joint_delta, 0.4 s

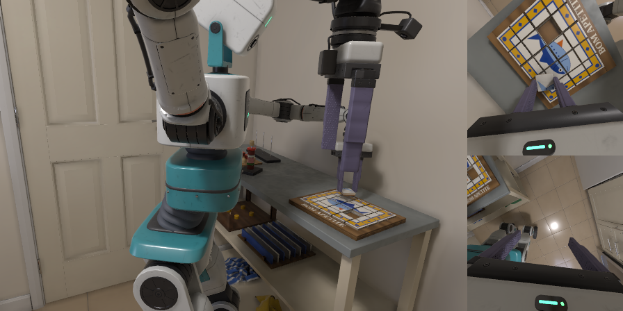R joints -1 126 30 117 -46 95 -141, 312 -311 319, 0 0 -100, 0 -100 0, 128. L joints 77 45 -77 89 84 -90 -40, 513 233 59, 1 -9 -100, -99 -12 0, 44. Torso joints 365. Base. Camera 177 -799 433, -8 96 -26, 100 9 4

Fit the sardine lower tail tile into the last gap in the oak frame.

R500499500500500500500500 L520369473463511479176494 B500500500
